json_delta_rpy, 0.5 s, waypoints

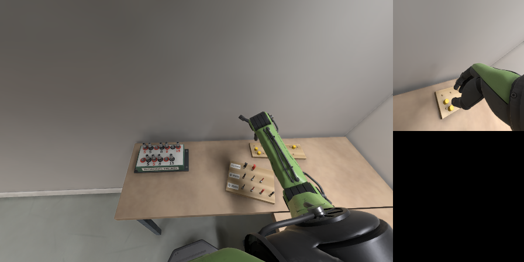R 507 -476 142, 1 -3 -100, 40 -91 3, 20, tips 15 29 125, 24 64 125, 7 64 125, -10 40 66. Base. Head -17 49. Camera 126 -24 755, 63 -19 -75, -30 -96 0

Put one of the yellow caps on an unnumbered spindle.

{"arm": {"position": {"x": 0.0, "y": 0.9, "z": 0.7}, "rotation": {"roll": 0.1, "pitch": -0.1, "yaw": 0.0}, "thumb": {"thumb_x": 0.2, "thumb_y": 0.1, "thumb_z": 0.0}, "index": {"index_x": 0.0, "index_y": 0.1, "index_z": 0.0}, "middle": {"middle_x": 0.0, "middle_y": 0.1, "middle_z": 0.0}, "ring": {"ring_x": 0.0, "ring_y": 0.0, "ring_z": 0.1}}, "base": {"forward": 21.3, "left": -1.4, "turn_left": -7.6}, "head": {"pan": 0.2, "tilt": 0.0}}
